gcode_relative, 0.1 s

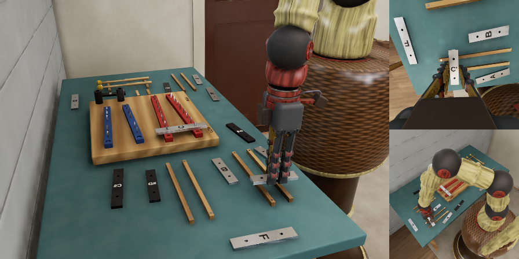R 430 172 58, 0 0 -100, -36 -93 0, 24. Base. Camera 908 618 488, -46 -76 -46, -85 52 -1

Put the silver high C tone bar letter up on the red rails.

G91 G1 X-0.4 Y-20.8 Z7.3 A0.1 B0.0 C0.3 S15.5
